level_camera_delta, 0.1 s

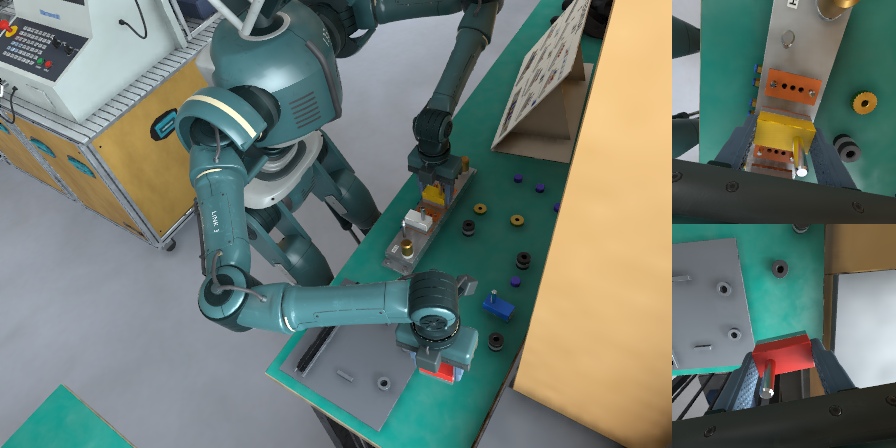R 30 791 336, 1 100 0, 90 -1 -44, 55. L 81 900 802, 1 100 1, 83 0 -56, 55. Base. Camera 961, -13 76 63, 99 17 0

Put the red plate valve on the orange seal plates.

R502456535500500500492 L500502500500500500510 B500500500
